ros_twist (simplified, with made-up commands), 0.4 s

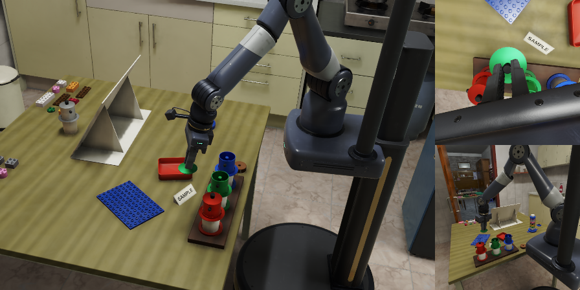R 464 308 983, 20 6 -98, 27 -96 0, 13. Base. Camera 309 1411 1813, 6 -82 -57, -99 -10 5

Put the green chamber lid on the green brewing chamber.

twist: {linear: {x: -0.190, y: -0.081, z: -0.026}, angular: {x: -0.01, y: 0.00, z: 0.29}}
gripper: {position: 0.010}
cmd_vel: {linear: {x: 0.000, y: 0.000}, angular: {z: 0.000}}
